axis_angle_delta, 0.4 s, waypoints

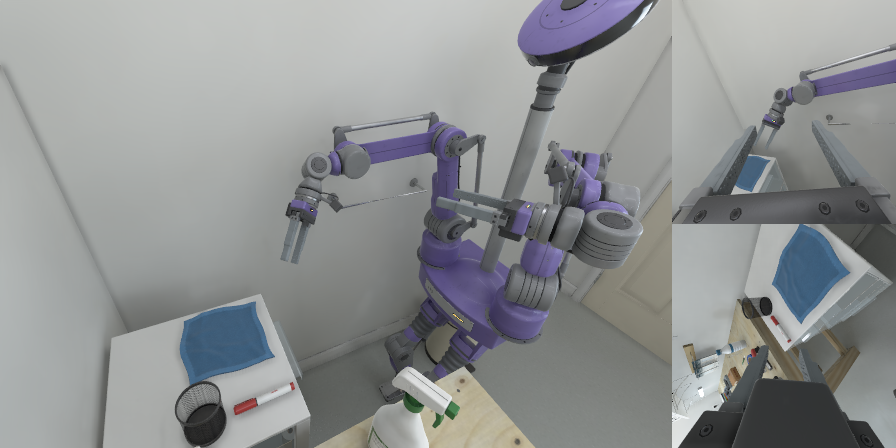R 586 -83 223, 48 50 -72, -62 -39 -69, 44. L 326 118 450, 40 -91 -11, -91 -38 -16, 80. Camera 789 479 733, -41 -72 -56, -89 45 7

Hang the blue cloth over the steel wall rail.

right position: 6.4 2.9 -5.4; rotation: -0.82 -0.16 0.55 25.6
left position: 0.0 0.0 0.0; rotation: -0.56 -0.28 -0.78 0.1
